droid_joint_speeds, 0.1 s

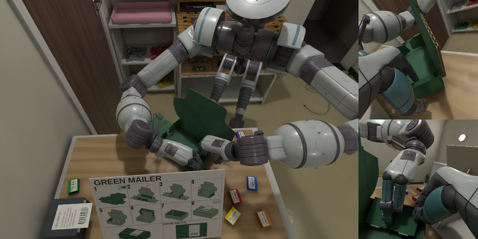R joints 95 35 -45 94 112 -67 -25, 743 0 92, -26 51 -82, 30 85 44, 0, tips 21 51 153, 25 67 156, 8 54 86. L joints 135 44 -95 104 124 -60 -49, 682 36 61, -2 -4 -100, 17 98 -4, 28, tips 22 -26 153, 22 -95 154, 9 -54 93. Torso joints 242. Base. Camera 1091 73 818, -56 -24 -79, -40 91 1

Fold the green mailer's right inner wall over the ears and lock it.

[0.00, 0.00, 0.00, 0.00, 0.00, 0.00, 0.00, 1.00, 0.000, 0.000, 0.000, 0.000, 0.000, 0.000, 0.000, 0.000, 0.000, -0.01, 0.01, 0.00, 0.01, -0.01, 0.00, 0.00, 0.82, -0.001, -0.021, 0.001, 0.003, 0.020, 0.000, 0.000, 0.005, -0.020, 0.000, 0.000, 0.000, 0.00]
